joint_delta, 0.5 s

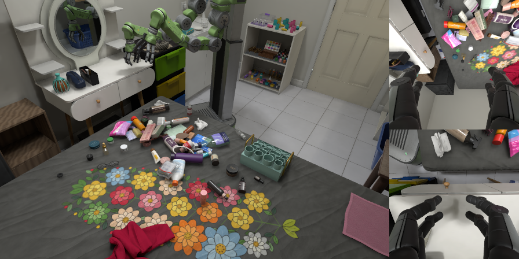R joints -10 46 9 57 121 146 100, 649 -99 341, 0 -1 -100, 85 52 0, 46, tips 18 -31 147, 18 31 147, -18 31 147, -18 -31 147. L joints 10 15 72 51 51 -137 -30, 646 297 541, 49 9 -87, -29 95 -7, 126, tips 18 74 147, 18 -74 147, -18 -74 147, -18 74 147. Torso joints 614. Base. Camera 938 1809 1163, -32 -72 -62, -93 38 3

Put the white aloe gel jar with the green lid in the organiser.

R499513487489512484513501t500500500i500500500m500500500r500500500 L501509488496496508494500 B525511538
